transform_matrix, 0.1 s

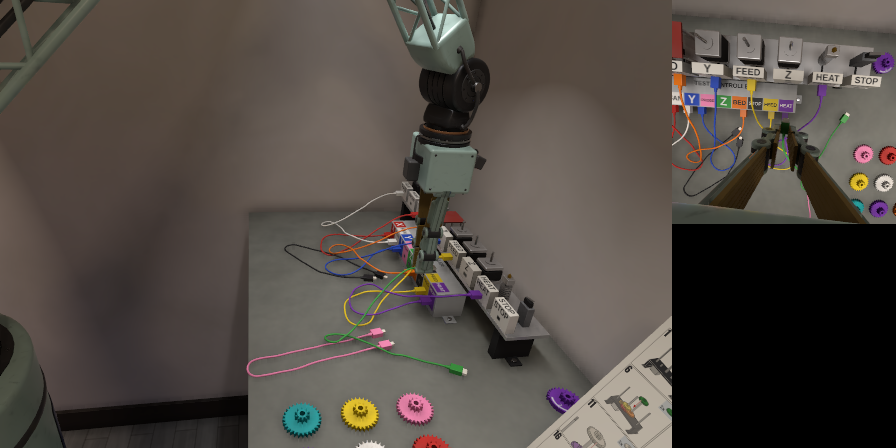R 714 -335 129, -1 -2 -100, -76 -65 2, 15. Base. Camera -18 -588 573, 75 48 -45, 56 -82 8
matrix: 0.649 -0.761 -0.006 0.714 -0.761 -0.649 -0.018 -0.335 0.010 0.016 -1.000 0.129; gripper: 0.015
base: 0.000 0.000 0.000

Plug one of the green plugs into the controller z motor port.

matrix: 0.681 -0.732 0.014 0.752 -0.732 -0.682 -0.013 -0.294 0.019 -0.001 -1.000 0.128; gripper: 0.000
